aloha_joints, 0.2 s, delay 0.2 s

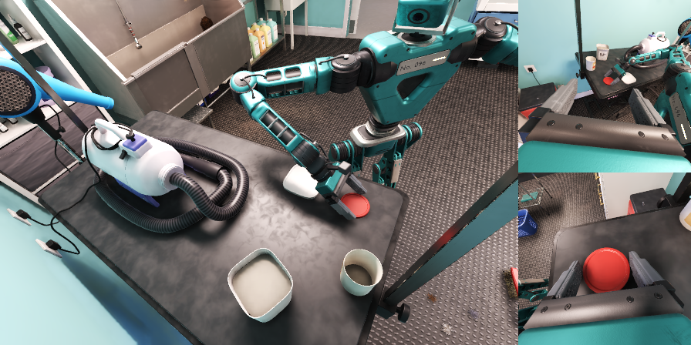R joints 83 105 -104 130 -73 28 -38, 362 -304 19, 54 53 -66, 71 -71 0, 86. L joints 64 50 -12 131 -68 72 4, 317 97 345, 24 -91 -33, -97 -24 -4, 94. Torso joints 256. Camera 688 -570 637, -65 3 -76, 21 97 -15
[1.117, 0.875, -0.211, 2.294, -1.188, 1.263, 0.076, 1.00, 1.445, 1.825, -1.816, 2.266, -1.275, 0.495, -0.669, 0.91, 0.256]

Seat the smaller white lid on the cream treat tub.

[1.117, 0.875, -0.212, 2.294, -1.188, 1.263, 0.076, 1.00, 1.469, 1.852, -1.732, 2.287, -1.252, 0.581, -0.626, 0.83, 0.256]
